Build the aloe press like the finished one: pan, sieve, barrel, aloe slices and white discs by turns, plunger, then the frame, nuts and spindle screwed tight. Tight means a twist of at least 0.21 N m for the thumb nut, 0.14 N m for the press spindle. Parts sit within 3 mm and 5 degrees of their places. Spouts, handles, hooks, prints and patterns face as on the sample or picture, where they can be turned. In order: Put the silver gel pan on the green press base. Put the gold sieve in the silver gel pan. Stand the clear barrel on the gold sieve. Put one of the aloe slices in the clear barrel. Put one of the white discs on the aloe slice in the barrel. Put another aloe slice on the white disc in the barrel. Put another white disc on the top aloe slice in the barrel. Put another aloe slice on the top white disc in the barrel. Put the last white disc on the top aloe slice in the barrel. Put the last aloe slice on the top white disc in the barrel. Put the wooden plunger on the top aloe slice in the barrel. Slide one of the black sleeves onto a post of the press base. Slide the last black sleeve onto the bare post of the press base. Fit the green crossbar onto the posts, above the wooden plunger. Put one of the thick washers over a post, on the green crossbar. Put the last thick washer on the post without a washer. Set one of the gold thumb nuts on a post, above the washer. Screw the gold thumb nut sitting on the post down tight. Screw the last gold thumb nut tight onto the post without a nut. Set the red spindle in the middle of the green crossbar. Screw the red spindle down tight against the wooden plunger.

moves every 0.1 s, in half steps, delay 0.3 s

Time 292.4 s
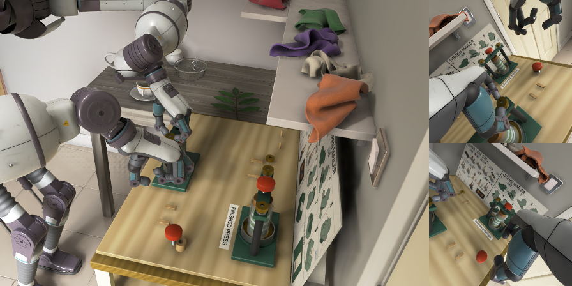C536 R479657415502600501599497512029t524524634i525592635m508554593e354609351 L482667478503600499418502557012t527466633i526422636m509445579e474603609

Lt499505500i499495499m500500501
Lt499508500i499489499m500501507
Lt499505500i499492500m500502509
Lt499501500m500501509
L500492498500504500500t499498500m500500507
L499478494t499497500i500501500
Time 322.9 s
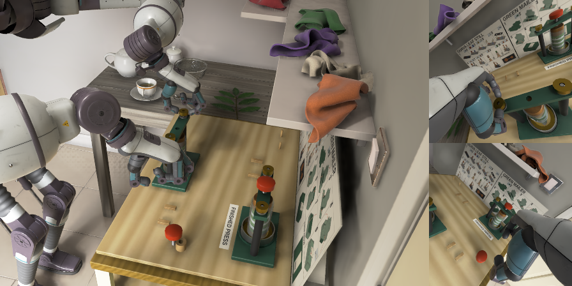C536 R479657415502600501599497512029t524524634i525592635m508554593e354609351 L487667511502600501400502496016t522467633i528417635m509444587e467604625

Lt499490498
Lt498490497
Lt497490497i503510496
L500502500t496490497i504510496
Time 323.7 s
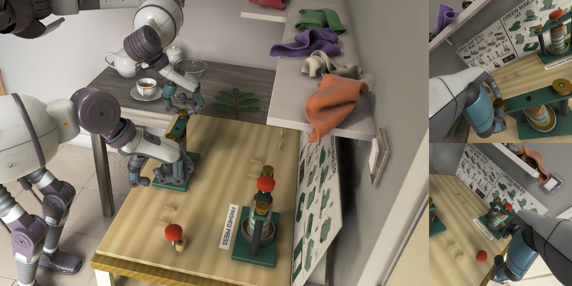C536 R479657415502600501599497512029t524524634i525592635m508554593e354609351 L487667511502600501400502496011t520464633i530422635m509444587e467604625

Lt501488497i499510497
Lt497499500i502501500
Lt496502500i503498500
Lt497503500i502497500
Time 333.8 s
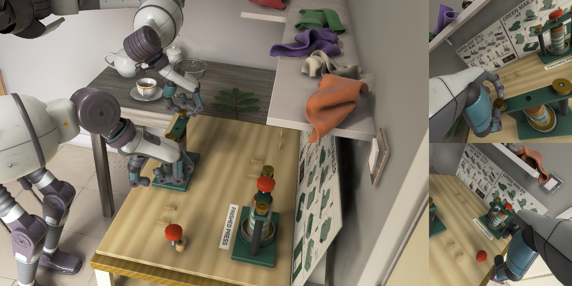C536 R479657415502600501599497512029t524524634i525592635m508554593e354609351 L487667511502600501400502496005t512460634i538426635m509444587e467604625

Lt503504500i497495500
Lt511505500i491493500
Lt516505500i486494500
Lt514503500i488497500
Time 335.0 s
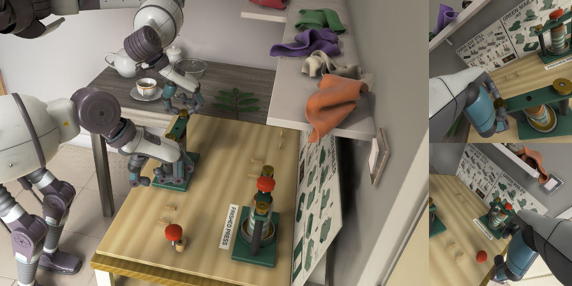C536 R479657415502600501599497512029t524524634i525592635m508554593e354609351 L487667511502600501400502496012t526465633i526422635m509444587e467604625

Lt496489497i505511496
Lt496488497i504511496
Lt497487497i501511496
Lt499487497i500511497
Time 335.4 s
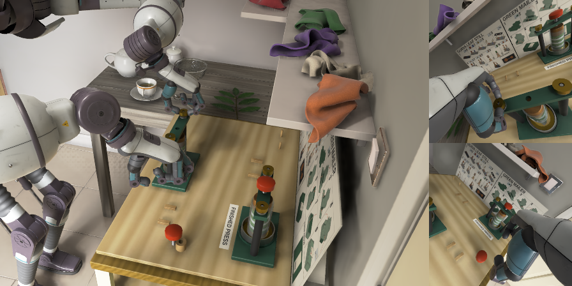C536 R479657415502600501599497512029t524524634i525592635m508554593e354609351 L487667511502600501400502496010t520464634i531422635m509444587e467604625

Lt497497500i503503500
Lt496500500i503499500
Lt496502500i502496500
Lt501504499i500495499
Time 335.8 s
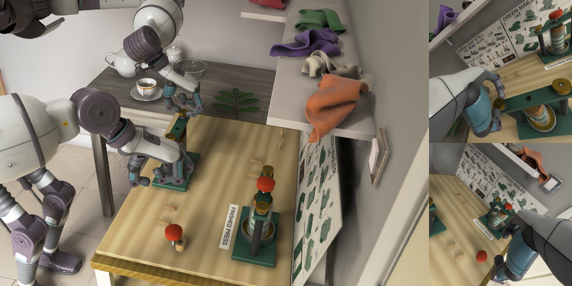C536 R479657415502600501599497512029t524524634i525592635m508554593e354609351 L487667511502600501400502496005t511460634i539426635m509444587e467604625

Lt508505499i494494499
Lt514505500i487494500
Lt515504500i486495500
Lt511500500i491500500
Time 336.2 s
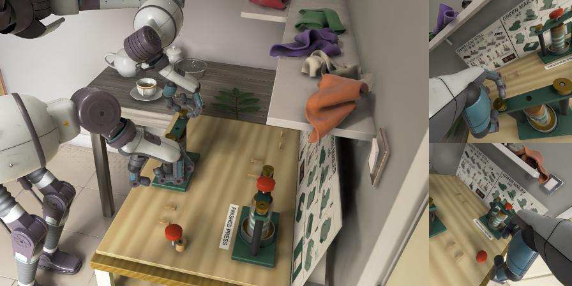C536 R479657415502600501599498512029t524524634i525592635m508554593e354609351 L487667511502600501400502496008t508462633i542424635m509444587e467605625

Lt505496499i497505499
Lt502491498i501510498
Lt501490497i502510497
Lt498491497
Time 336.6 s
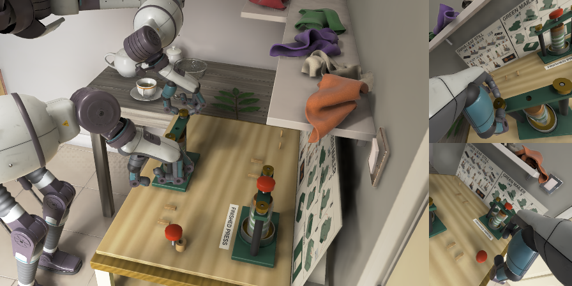C536 R479657415502600501599497512029t524524634i525592635m508554593e354609351 L487667511502600501400502496016t525467633i526418635m509444587e467605625

Lt497491497i502509497
Lt496491497i503509497
Lt495490497i504510497
Lt495489497i505511497
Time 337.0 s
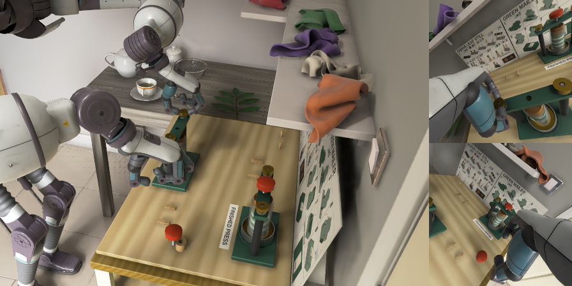C536 R479657415502600501599498512029t524524634i525592635m508554593e354609351 L487667511502600501400502496011t526464633i527421635m509444587e467605625

Lt496488496i505511496
Lt497487497i503512496
Lt498487497
Lt500487497i498511496
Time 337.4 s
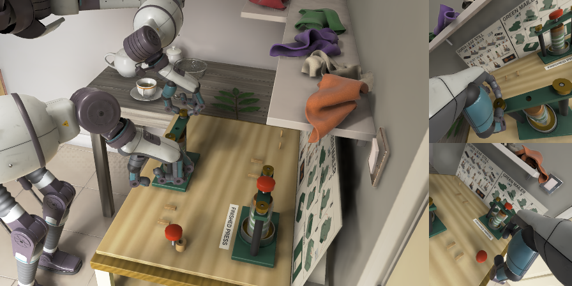C536 R479657415502600501599497512029t524524634i525592635m508554593e354609351 L487667511503600501400503496011t520464634i531422636m509444587e467604625

Lt497499499i503501499
Lt496501499i503498499
Lt498503500i502496500
Lt504504500i496494500
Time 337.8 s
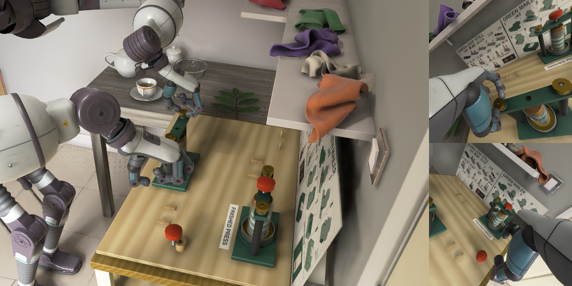C536 R479657415502600501599497512029t524524634i525592635m508554593e354609351 L487667511503600501400503496005t511460634i539426636m509444587e467604625

Lt512505500i490493500
Lt516505500i486494500
Lt513502499i489498500
Lt507498499i495503499
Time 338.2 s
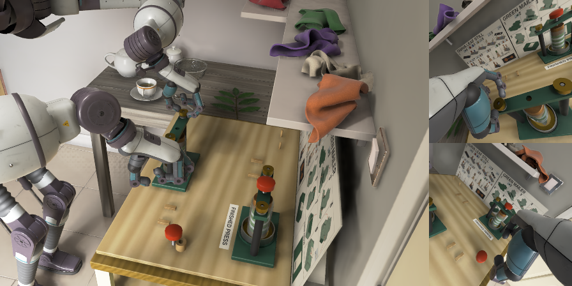C536 R479657415502600501599498512029t524524634i525592635m508554593e354609351 L487667511502600501400502496009t509463633i541423635m509444587e467605625

Lt502493498i499509498
Lt501490498i501511498
Lt499491498i502509498
Lt498491498i502509497
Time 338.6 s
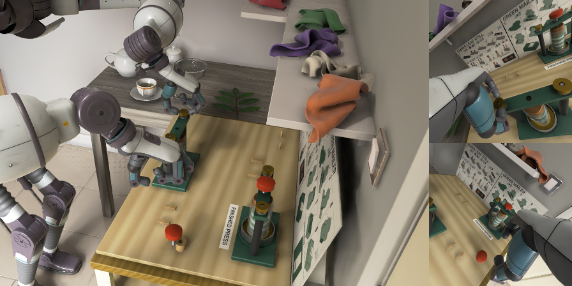C536 R479657415502600501599497512029t524524634i525592635m508554593e354609351 L487667511502600501400502496015t526466633i526419635m509444587e467605625

Lt497491497i503509496
Lt496490497i504510496
Lt495489497i505510496
Lt495488497i504511496
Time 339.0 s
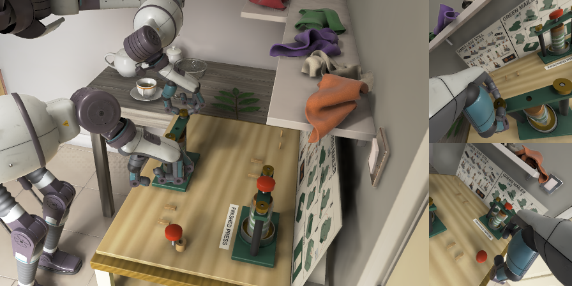C536 R479657415502600501599497512029t524524634i525592635m508554593e354609351 L487667511502600501400502496012t525465633i527421635m509444587e467604625

Lt496487497i503512496
Lt498487497i502512496
Lt500487497i500512496
Lt497497499i502503499
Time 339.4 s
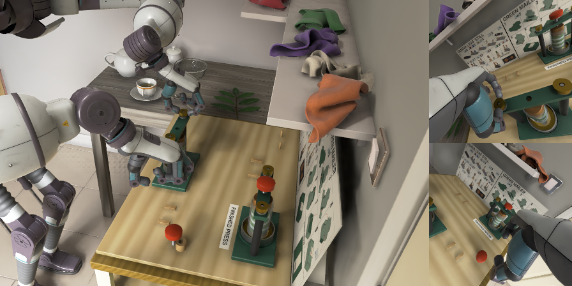C536 R479657415502600501599497512029t524524634i525592635m508554593e354609351 L487667511503600501400503496010t517463634i534422636m509444587e467604625

Lt496500499i502499499
Lt497502499i502497499
Lt502504500i499495500
Lt510505500i493494500
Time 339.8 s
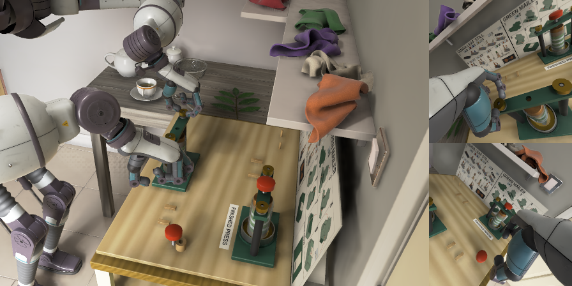C536 R479657415502600501599497512029t524524634i525592635m508554593e354609351 L487667511503600501400503496005t510460634i540426635m509444587e467604625

Lt516505500i487494500
Lt515503500i487496500
Lt509499500i492501500
Lt504495499i498507499
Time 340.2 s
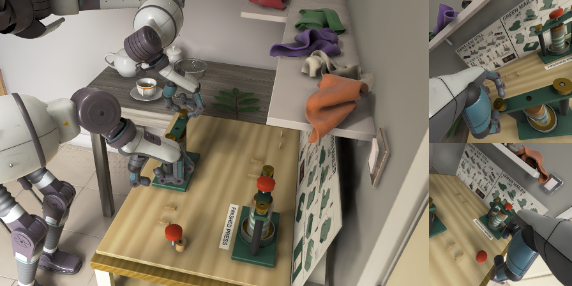C536 R479657415502600501599498512029t524524634i525592635m508554593e354609351 L487667511502600501400502496011t512464633i539421635m509444587e467605625

Lt501490498i501511498
Lt499490497i502510497
Lt498490497
Lt497490497
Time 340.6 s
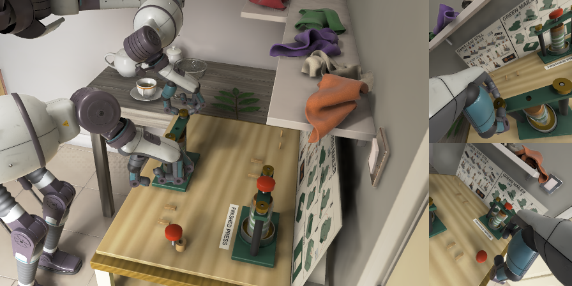C536 R479657415502600501599497512029t524524634i525592635m508554593e354609351 L487667511502600501400502496014t526466633i526420635m509444587e467605625

Lt496490496i503510496
Lt496489496i505511496
Lt495488497i505511496
Lt496487497i504512496
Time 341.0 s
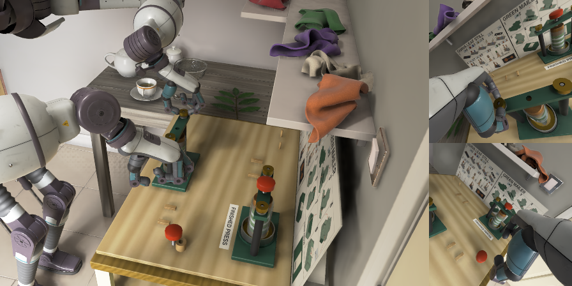C536 R479657415502600501599497512029t524524634i525592635m508554593e354609351 L487667511502600501400502496012t524465634i527421635m509444587e467605625

Lt497486497i502512496
Li501512496
Lt497496499i503503499
Lt497500499i503500499
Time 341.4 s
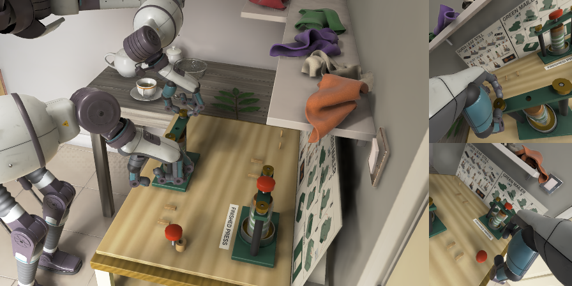C536 R479657415502600501599497512029t524524634i525592635m508554593e354609351 L487667511503600501400503496009t515463634i535423636m509444587e467604625

Lt497502499i503497500
Lt500503500i501496500
Lt506504500i495494500
L500502500t513505500i488494500
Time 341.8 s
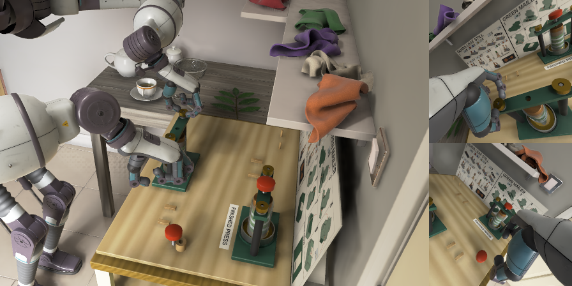C536 R479657415502600501599497512029t524524634i525592635m508554593e354609351 L487667511502600501400502496005t510460634i540426635m509444587e467604625

Lt515504500i485495500
Lt511501500i490499500
Lt506496499i496504499
Lt502492498i500510498
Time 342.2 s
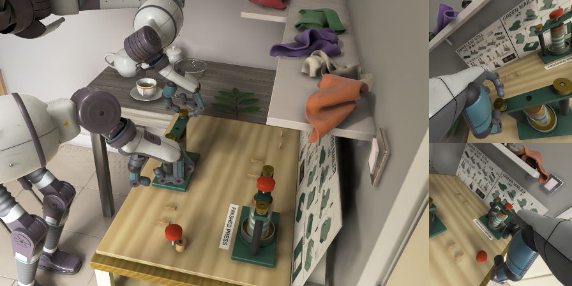C536 R479657415502600501599498512029t524524634i525592635m508554593e354609351 L487668511502600501400502496013t515465633i536419635m509444587e467605625

Lt501489497i501511497
Lt499490497i502510497
Lt498490497
Lt497490497i503510497
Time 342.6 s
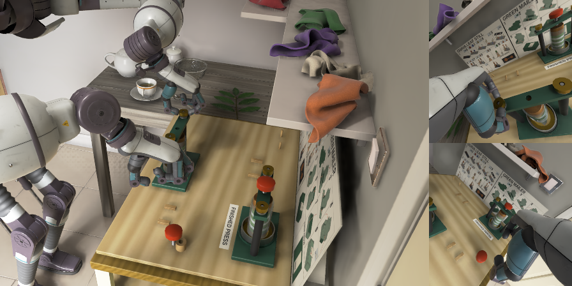C536 R479657415502600501599497512029t524524634i525592635m508554593e354609351 L487668511502600501400502496013t525466633i526420635m509444587e467605625

L500500500t496489496i504510496
Lt496488496i506511496
Lt496487497i505512496
Lt497487497i503512496
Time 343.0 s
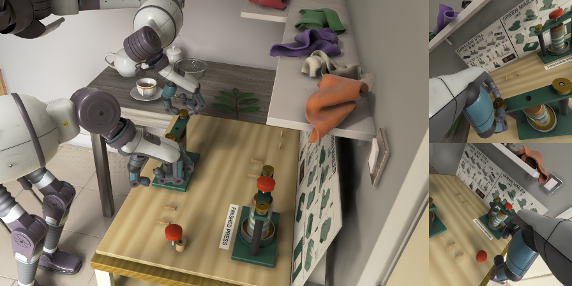C536 R479657415502600501599497512029t524524634i525592635m508554593e354609351 L487668511502600501400502496012t522465634i528421636m509444587e467605625

Lt499487497i501511496
Lt501488497i499511496
Lt498499500i503501500
Lt497502499i503497500
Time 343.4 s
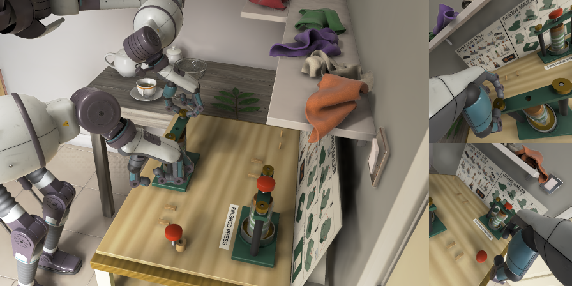C536 R479657415502600501599498512029t524524634i525592635m508554593e354609351 L487668511502600501400502496006t513461634i537425635m509444587e467605625

Lt497503500i502496500
Lt503504500i498495500
Lt511505500i491493500
Lt516505500i486494500
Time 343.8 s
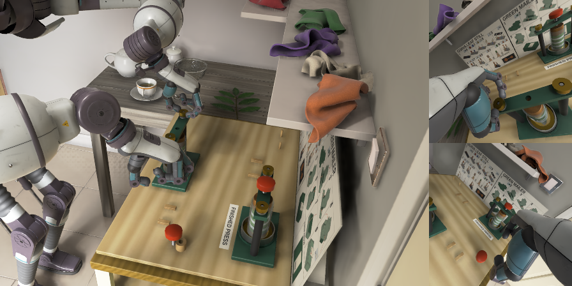C536 R479657415502600501599497512029t524524634i525592635m508554593e354609351 L487667511502600501400502496005t509460634i541426635m509444587e467605625

Lt514503499i488497499
Lt508498499i493502499
Lt503494498i499508498
Lt501490498i501511498
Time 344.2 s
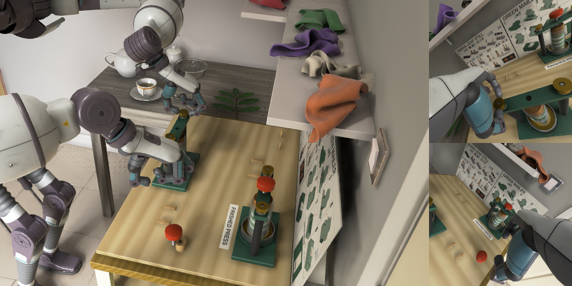C536 R479657415502600501599498512029t524524634i525592635m508554593e354609351 L487668511502600501400502496015t518466633i533418635m509444587e467605625

Lt499491498i502510498
Lt498491498i502509497
Lt497490497
Lt496490497i503510496
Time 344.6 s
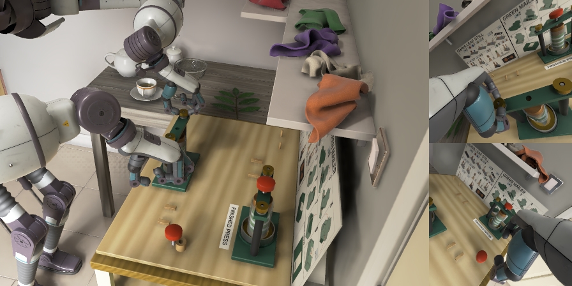C536 R479657415502600501599498512029t524524634i525592635m508554593e354609351 L487667511502600501400502496012t526465633i526421635m509444587e467605625

Lt496489496i505510496
Lt496489497i505511496
Lt496488497i504511496
Lt498487497i502511496
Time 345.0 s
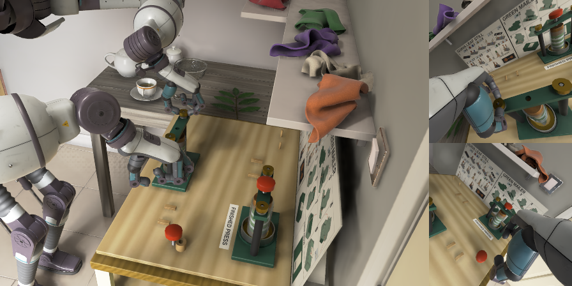C536 R479657415502600501599498512029t524524634i525592635m508554593e354609351 L487667511502600501400502496011t521464633i529422635m509444587e467605625

Lt499487497i500511496
Lt497497500i503503500
Lt496501500i503499500
Lt496502499i502497500
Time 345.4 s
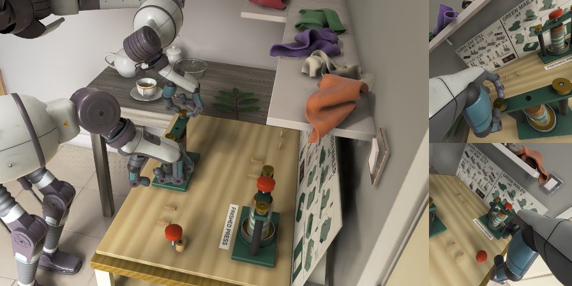C536 R479657415502600501599497512029t524524634i525592635m508554593e354609351 L487667511502600501400502496006t512461634i538426635m509444587e467605625

Lt500504499i500495500
Lt508505500i494494500
Lt515505500i488493500
Lt516504500i486495500
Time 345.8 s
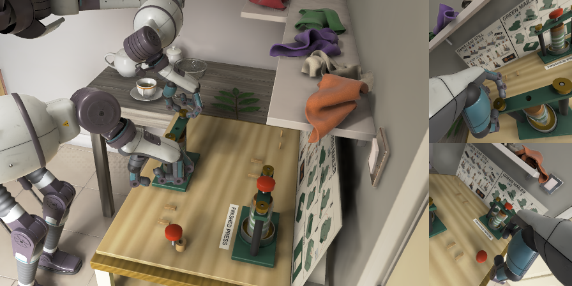C536 R479657415502600501599498512029t524524634i525592635m508554593e354609351 L487668511502600501400502496007t508461633i542425635m509444587e467605625

Lt510500499i491500499
Lt505496499i497506499
Lt501491498i500510498
Lt500490498i501510498
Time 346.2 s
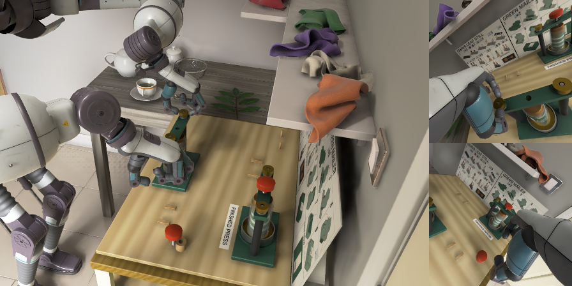C536 R479657415502600501599497512029t524524634i525592635m508554593e354609351 L487668511502600501400502496016t524467633i528417635m509444587e467605625

Lt498491498i501509497
Lt497491497i502509496
Lt496491497i503509496
Lt496490497i505510496
